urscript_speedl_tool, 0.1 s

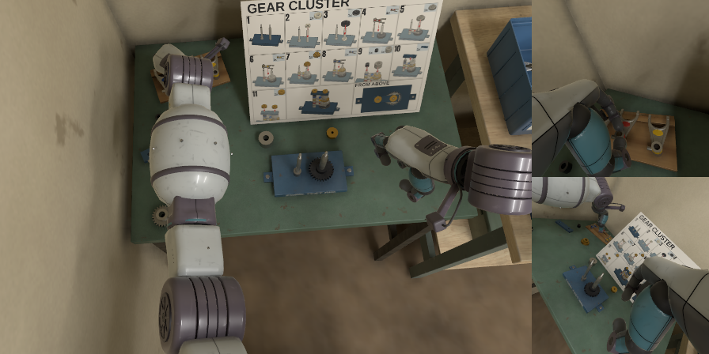R 237 789 278, 1 100 0, -53 1 85, 20, tips 25 30 134, 26 86 135, 9 54 93. L -196 955 593, 17 96 21, 79 -1 -61, 4, tips 24 -38 133, 30 -68 135, 9 -56 79. Camera 1849, -1 95 33, 100 1 0

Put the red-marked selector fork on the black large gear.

speedl(in_tool([0.000, 0.000, 0.000, 0.00, 0.00, 0.00]), a=5) # right
rq_move(211) # right
set_thumb([0.000, 0.000, 0.000]) # right
set_index([0.000, 0.000, 0.000]) # right
set_middle([0.000, 0.000, 0.000]) # right
speedl(in_tool([0.000, 0.000, 0.000, 0.00, 0.00, 0.00]), a=5) # left
rq_move(255) # left
set_thumb([0.000, 0.000, 0.000]) # left
set_index([0.000, 0.000, 0.000]) # left
set_middle([0.000, 0.000, 0.000]) # left
